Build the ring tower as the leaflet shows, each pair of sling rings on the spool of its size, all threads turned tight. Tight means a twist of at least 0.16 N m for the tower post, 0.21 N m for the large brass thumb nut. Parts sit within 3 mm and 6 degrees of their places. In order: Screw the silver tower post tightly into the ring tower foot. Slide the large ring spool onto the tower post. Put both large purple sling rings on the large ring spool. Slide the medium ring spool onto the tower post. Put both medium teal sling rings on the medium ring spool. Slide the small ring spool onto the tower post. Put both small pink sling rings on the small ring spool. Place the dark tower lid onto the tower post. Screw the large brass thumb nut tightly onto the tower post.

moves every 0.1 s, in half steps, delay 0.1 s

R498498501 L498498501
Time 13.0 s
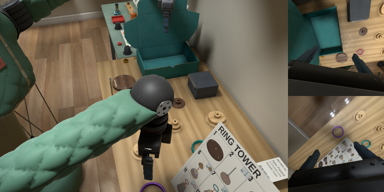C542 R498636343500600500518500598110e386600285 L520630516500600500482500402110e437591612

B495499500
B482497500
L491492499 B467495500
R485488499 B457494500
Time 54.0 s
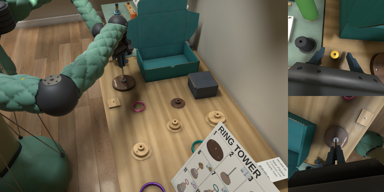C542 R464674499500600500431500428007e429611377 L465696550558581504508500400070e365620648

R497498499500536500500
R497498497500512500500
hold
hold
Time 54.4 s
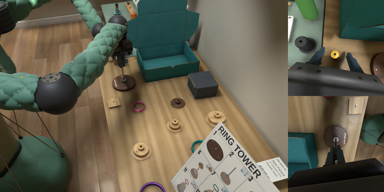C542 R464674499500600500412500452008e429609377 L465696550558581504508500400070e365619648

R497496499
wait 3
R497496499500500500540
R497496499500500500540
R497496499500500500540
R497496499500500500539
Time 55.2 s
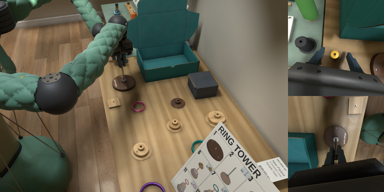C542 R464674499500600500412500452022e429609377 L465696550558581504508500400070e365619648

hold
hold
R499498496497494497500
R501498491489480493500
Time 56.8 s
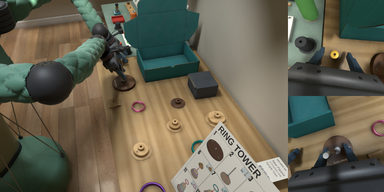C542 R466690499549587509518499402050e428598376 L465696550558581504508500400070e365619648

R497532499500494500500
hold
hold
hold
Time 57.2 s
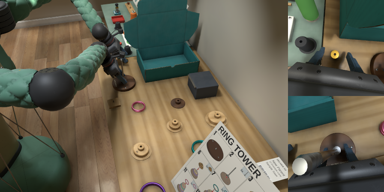C542 R466696500548587511523499403050e428603375 L465696550558581504508500400070e365620648

hold
R499498498
R501500497
R501502497
R499504496
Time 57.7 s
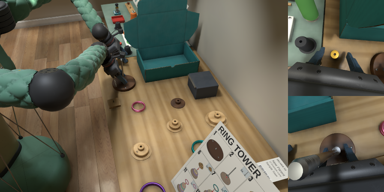C542 R466696499548587511523500403050e428603375 L465696550558581504508500400070e365620648

R497506499
R497506499
R497506499
R497496499
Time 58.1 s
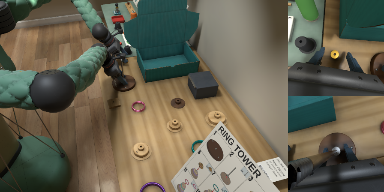C542 R466698499549587511523500403050e429605375 L465696550558581504508500400070e365620648

hold
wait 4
R497496499500500500485
R499494498500500500460
R499494498500500500460
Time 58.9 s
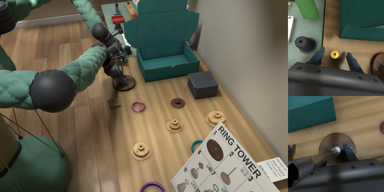C542 R466697499548587511523500403050e429605375 L465696550558581504508500400070e365620648

R497496499500500500460
R497498497500500500473
hold
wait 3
R498498494500510500500
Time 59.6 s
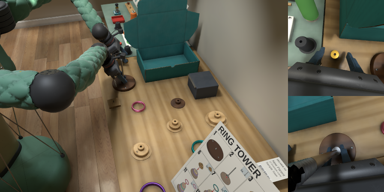C542 R466697500548587511523500403027e429605375 L465696550558581504508500400070e365619648

R498498494500522500500
R498498494500528500500
R498498494500526500500
R499498496500520500500
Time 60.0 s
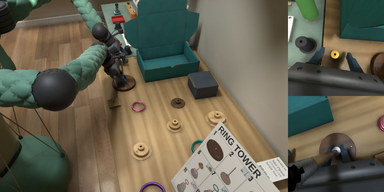C542 R466697499549587505511500401027e429606378 L465696550558581504508500400070e365620648

R497498497500514500500
R499498496500512500500
R497496499500500500500
hold
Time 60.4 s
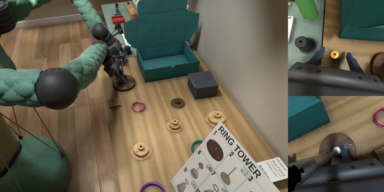C542 R466697499549587500501500400027e430607380 L465696550558581504508500400070e365619648

hold
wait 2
R497496499500500500524
hold
hold
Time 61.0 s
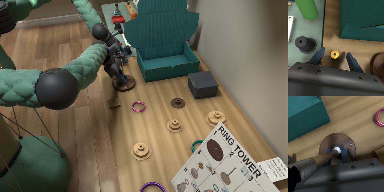C542 R466697499549587501502500400027e430607380 L465696550558581504508500400070e365620648

hold
hold
hold
R489474498
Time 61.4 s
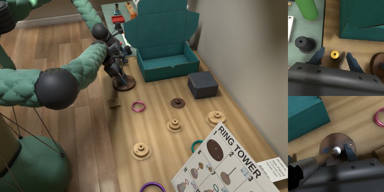C542 R466697499549587501502500400051e430607380 L465696550558581504508500400070e365619648

R478448497
R473432497e496466495
R480428497e495460498
R513428493500498500500
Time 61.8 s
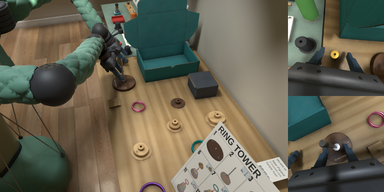C542 R462686499549587501502500400051e429601378 L465696550558581504508500400070e365619648

R550436491
R582446486500498500500
R606454477500496500500e497492492
R612466469e498502488
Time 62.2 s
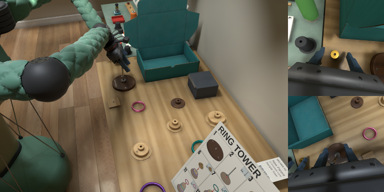C542 R475674497549587502504500400051e427595375 L465696550558581504508500400070e365620648

R612472458501496497500e499508492
R608484447501496497500
R605492437501496497500
R602502428500496500500
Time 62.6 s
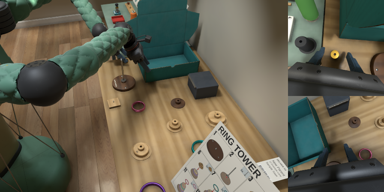C542 R500670487549587503507500400051e426594371 L465696550558581504508500400070e365620648

R598508423500496500519
R595514420e502534487
R592516418501498497500e504532492
R589514422501496497500
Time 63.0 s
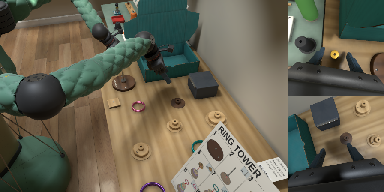C542 R522672471549587505509500400070e425600365 L465696550558581504508500400070e364620649

R595514420499496498500
R593514422499496498500
R594512424499496498500
R598510423
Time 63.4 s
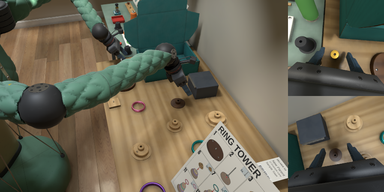C542 R543676454549587506513500401070e425606362 L465696550558581504508500400070e364619649

R593508429501498497500
R591514434501496497500
R584520438
R566532453
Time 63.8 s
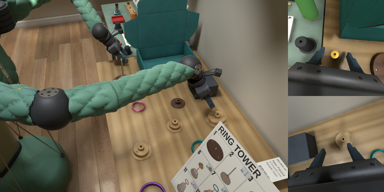C542 R564680438549587508515500401070e428614368 L465696550558581504508500400070e364619649

R544540469
R522542484
R507532491499500498500
R499518498
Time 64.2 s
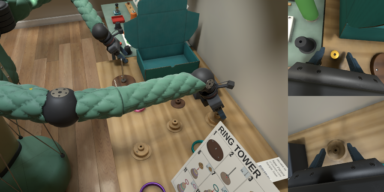C542 R573689432549587508515500401070e429623378 L465696550558581504508500400070e364619649

hold
R496496499
hold
R496498499
R496506506
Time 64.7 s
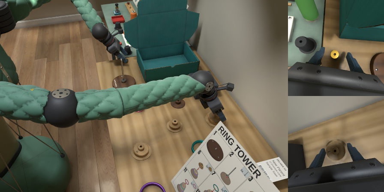C542 R574690432549587508515500401070e430624379 L465696550558581504508500400070e364619649

R495516510500500500470
R494520508
R494518502
R496508499
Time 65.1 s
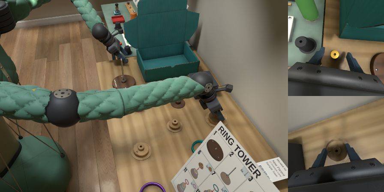C542 R574694434549587507515500401048e430626381 L465696550558581504508500400070e364619649

hold
hold
R495494498500500500461
hold
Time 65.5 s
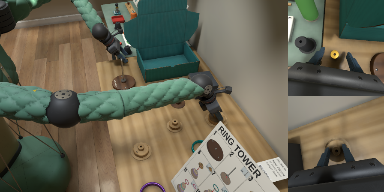C542 R574696434549587508515500401040e430627381 L465696550558581504508500400070e364619649

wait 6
R496494499
hold
hold
hold
R494470500
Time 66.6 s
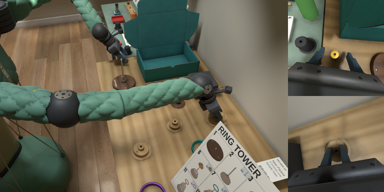C542 R573696434549587507515500401025e430627381 L465696550558581504508500400070e364619649

R490444501
R476424511
R455422522
R431430539
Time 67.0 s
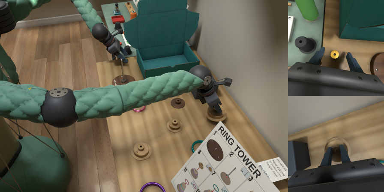C542 R570684436549587507515500401025e429621377 L465696550558581504508500400070e364619649

R412450550e492458465
R400464559e490464467
R400470559e492470477
R400470559e492470484
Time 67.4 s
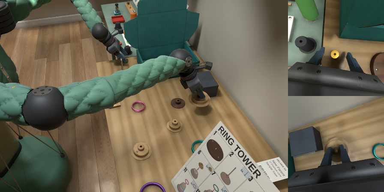C542 R551674447550586507515500401025e426609364 L465696550558581504508500400070e364620649

R400468559e495472491
R401464561e494474496
R400462559501500502500e496474499
R400464559e498474505
